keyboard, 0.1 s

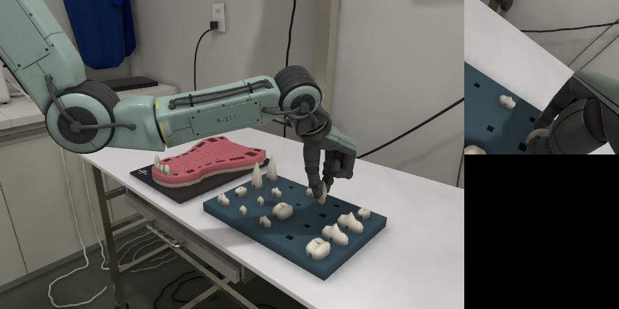R 186 358 677, 0 100 0, 77 0 64, 1, tips 19 41 149, 22 70 151, 8 53 82, -13 49 73. Camera 1209, -1 38 93, 100 3 0

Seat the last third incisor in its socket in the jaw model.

> a15 r11 w8 q2 x1
